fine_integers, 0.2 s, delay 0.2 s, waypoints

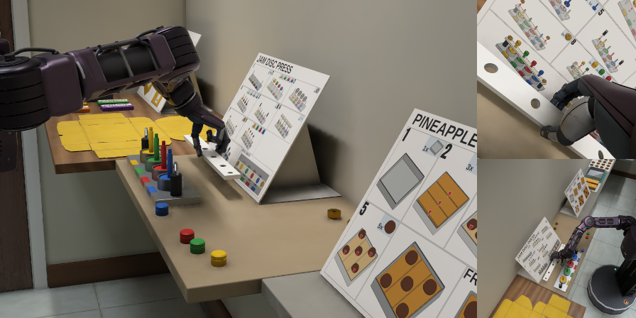R 635 -21 61, 0 0 -100, 86 -51 0, 30, tips 12 17 104, 20 59 105, 6 59 105, -8 33 50, -18 33 45. Base. Camera -443 -1050 463, 73 63 -27, 66 -75 1
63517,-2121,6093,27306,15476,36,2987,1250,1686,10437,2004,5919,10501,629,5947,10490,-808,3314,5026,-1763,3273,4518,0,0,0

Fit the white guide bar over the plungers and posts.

59423,305,13156,27276,15634,37,1557,1655,5302,9008,1776,4083,9927,490,4186,9789,-802,3408,4762,-1764,3374,4360,-1,0,-1
